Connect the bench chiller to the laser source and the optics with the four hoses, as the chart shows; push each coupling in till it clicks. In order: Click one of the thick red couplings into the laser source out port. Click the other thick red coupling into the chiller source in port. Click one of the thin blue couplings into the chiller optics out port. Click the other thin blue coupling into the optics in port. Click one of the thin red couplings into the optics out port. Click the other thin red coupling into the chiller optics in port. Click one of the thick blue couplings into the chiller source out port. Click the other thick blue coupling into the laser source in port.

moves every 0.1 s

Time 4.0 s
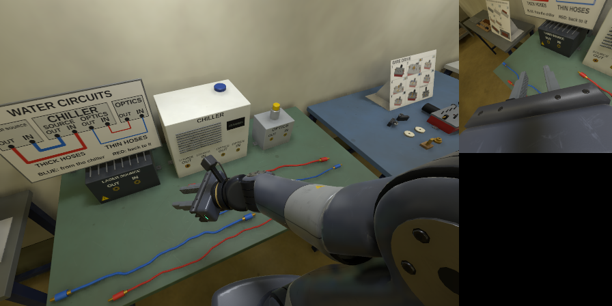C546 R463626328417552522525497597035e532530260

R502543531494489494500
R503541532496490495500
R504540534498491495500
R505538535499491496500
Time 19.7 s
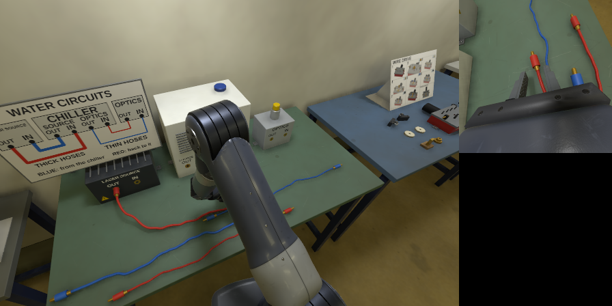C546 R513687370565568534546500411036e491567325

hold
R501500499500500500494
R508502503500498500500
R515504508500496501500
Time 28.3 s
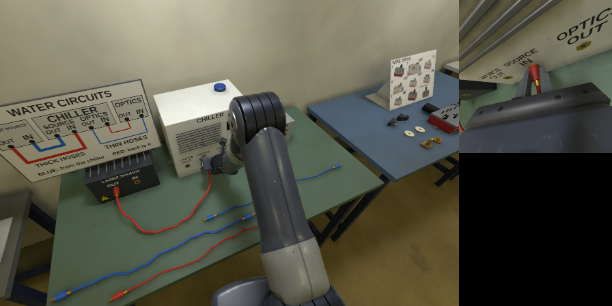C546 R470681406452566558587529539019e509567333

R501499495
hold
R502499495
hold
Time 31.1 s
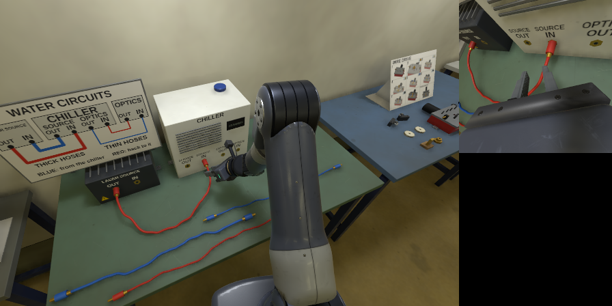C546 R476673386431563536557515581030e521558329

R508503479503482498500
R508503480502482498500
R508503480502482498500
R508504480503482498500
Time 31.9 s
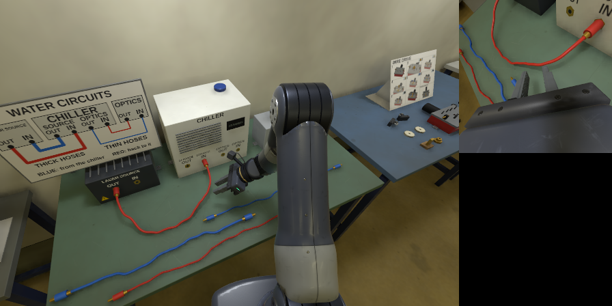C546 R483677368425566501506506600030e529561331

R508505480503482499500
R508506480502482499500
R507508480502482499500
R506509480502482499500
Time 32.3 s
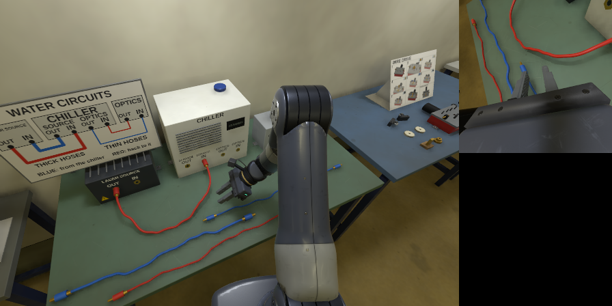C546 R486680359428567483479502598030e530563333

R505511481502482499500
R503513482502483499500
R500513486501487500500
R498512491501490500500
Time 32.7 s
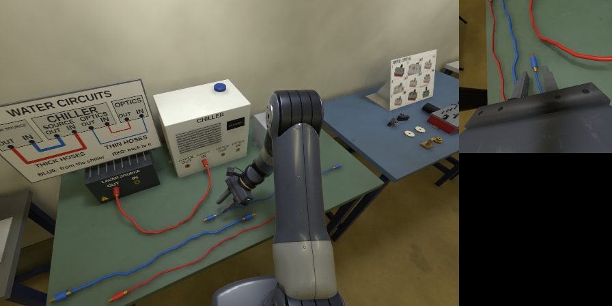C546 R487686353434568469457500590030e528567336

R498507496
R499502498500498500500
hold
hold
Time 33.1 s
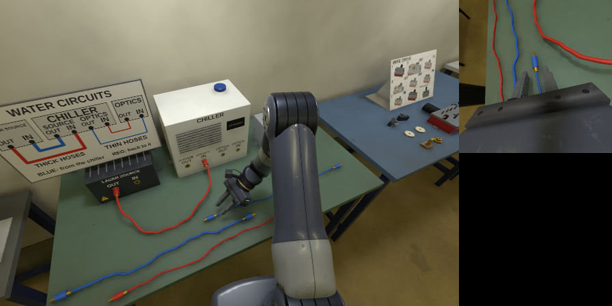C546 R486687352435568467454500589030e527569338

R493503495500502500500
R485506491500503499500
R481508489500503499500
R483508490500503500500
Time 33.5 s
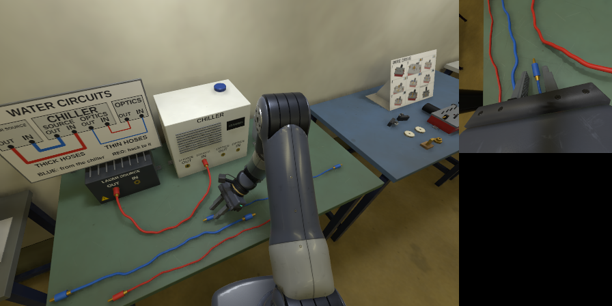C546 R480690349434569469458500591030e523569338

R489509493
R495510497
R498509498
R499507499
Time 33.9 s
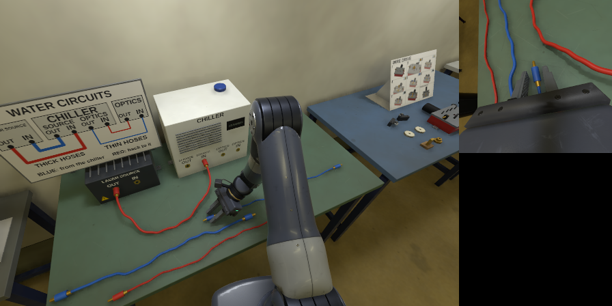C546 R477694347434568470459500591030e520572339

hold
hold
R501500499500500500470
hold
hold
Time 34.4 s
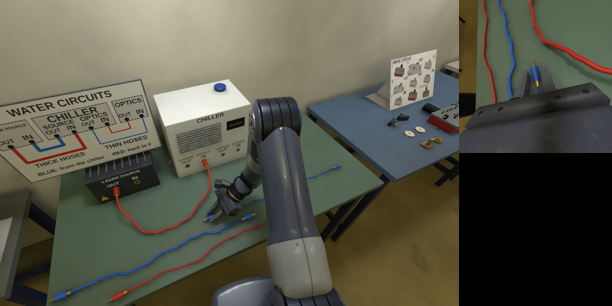C546 R477695348434568470458500591020e520573340

hold
hold
hold
R500498499
R500489499
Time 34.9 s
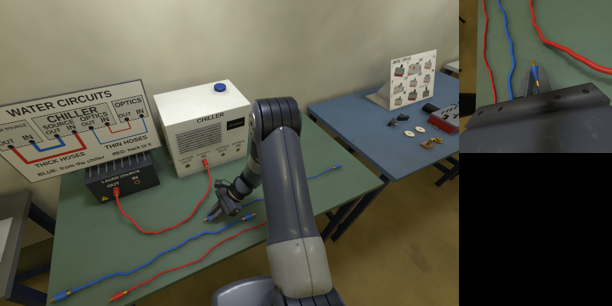C546 R477695348434568470459500591014e520573340

R500479499
R501470499
R501466499
R501478498
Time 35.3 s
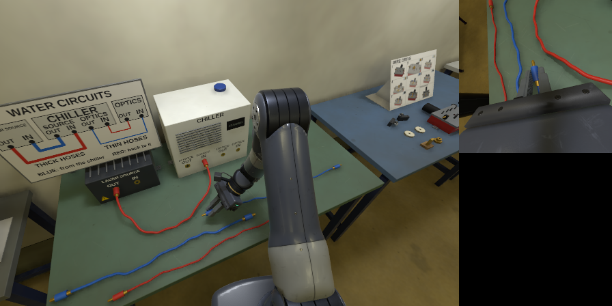C546 R477683348434569470459500591014e521564333

R500492499
hold
hold
R502498505500505500500
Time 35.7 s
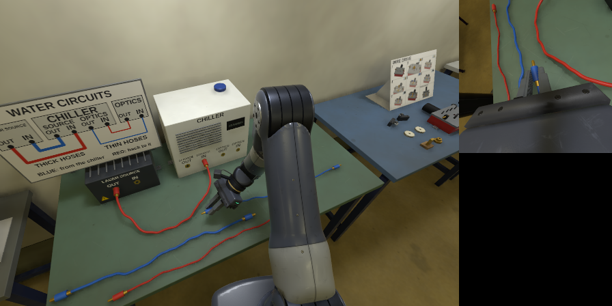C546 R477681348434568469458500591014e521562332

R504495511500510501500
R506493516500515501500
R507493520500518501500
R508493521500518501500
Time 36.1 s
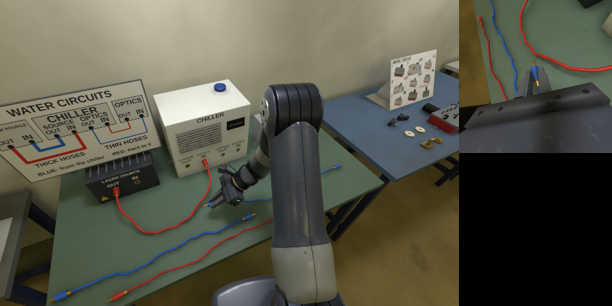C546 R479679355428567484478501598014e525561331

R509494522500518500500
R509495522500518500500
R509495522500519501500
R509495523500519501500
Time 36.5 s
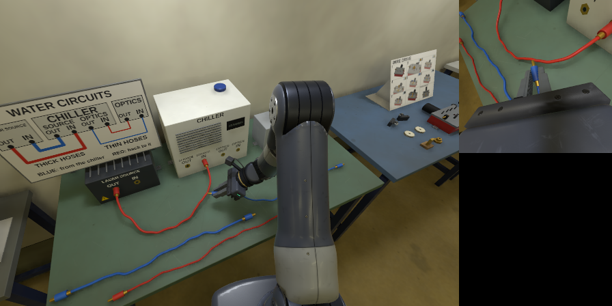C546 R483677365426567504507501600014e528559329

R509496522500518501500
R509497522500519501500
R510498523499519501500
R511498523499519500500
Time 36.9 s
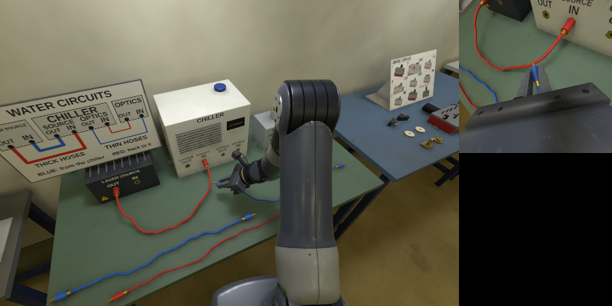C546 R487675375429566524534503594014e530558329

R511499523500518500500
R510499523500518501500
R510500523499519501500
R509500523499519501500
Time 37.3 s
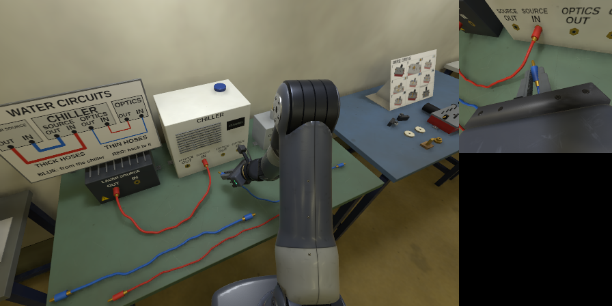C546 R491676386438566542559504581014e529558329

R509501523499519501500
R508502523499518501500
R506503524498518501500
R504504525498519501500
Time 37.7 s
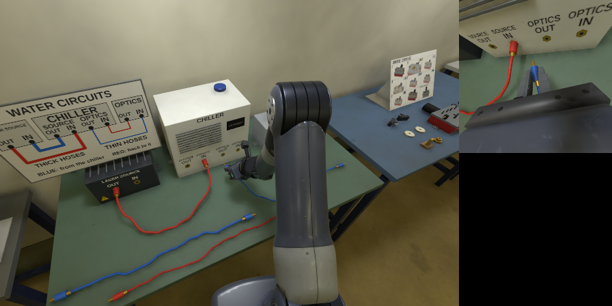C546 R495677397451566556579508561014e526560330

R502505524498518501500
R499507521498514501500
R497507517498510501500
R498504509499505500500
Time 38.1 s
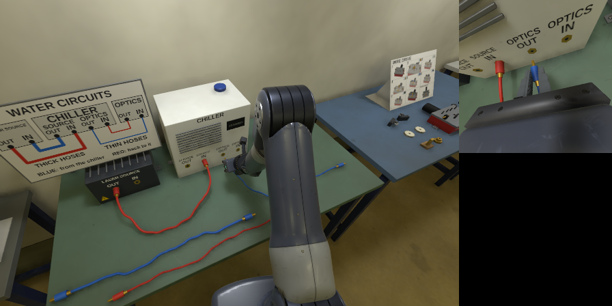C546 R494680406463568564590511542014e521563333

R499500502
hold
hold
hold
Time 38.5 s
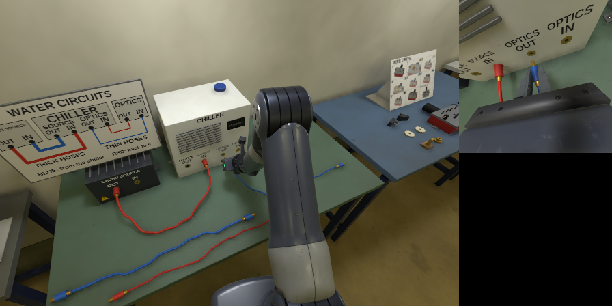C546 R494680407464568564591510541014e521564333

R499499504
R497500508
R497500509
R498499506
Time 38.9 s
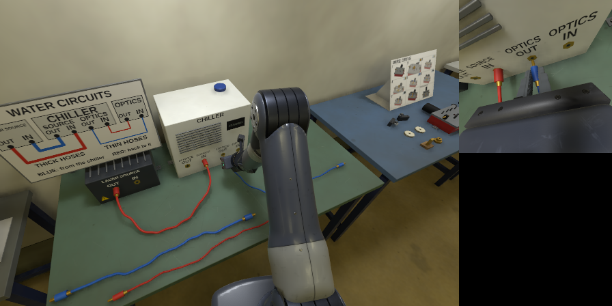C546 R493681410464568564591510541014e520565334

R498499506
R497499506
R497499507
R497498508501501500500
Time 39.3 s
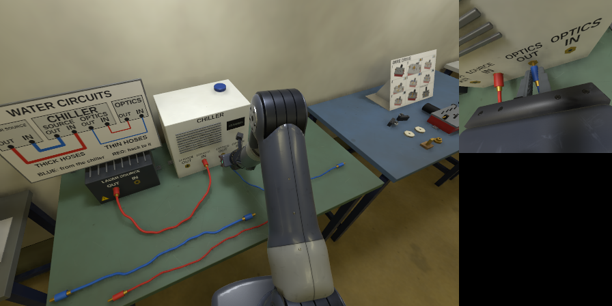C546 R491681413464568564591510541014e520566335

R496498510
R495498511
R495498513
R494498515
